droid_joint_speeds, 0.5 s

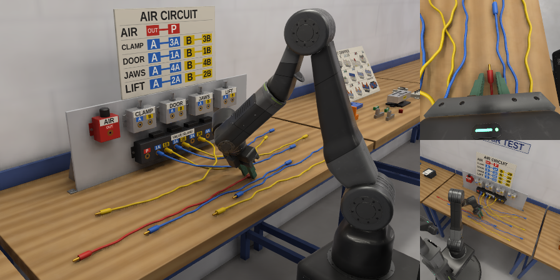R joints -24 30 106 -33 59 130, 467 8 17, 4 -50 -87, -100 -9 0, 26. Torso joints 353. Base. Camera -362 846 555, 73 -59 -34, -64 -77 -1

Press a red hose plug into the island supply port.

[0.00, 0.00, 0.00, 0.00, 0.00, 0.00, 1.00, 0.000, 0.000, 0.000, 0.000]
